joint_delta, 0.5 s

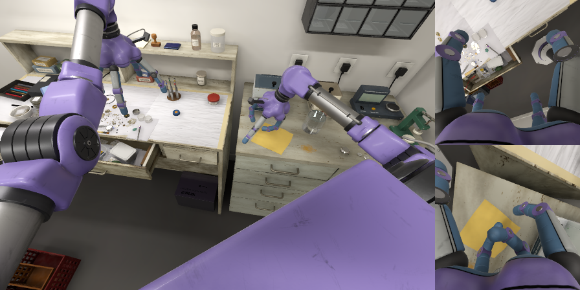R joints 2 58 102 95 -97 103, 548 -488 61, 28 16 -95, 46 -89 -2, 92, tips 0 -138 164, 30 0 179, 0 -26 114, -30 0 179. L joints 78 -24 32 52 -144 143, 737 -32 272, 0 0 -100, -43 -90 0, 195, tips 0 110 179, 110 0 179, 0 -110 179, -110 0 179. Camera 87 -35 674, 56 -29 -78, -46 -89 0

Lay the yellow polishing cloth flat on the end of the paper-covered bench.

R592397451538153628500t500501500i500500500m500500499r500500500
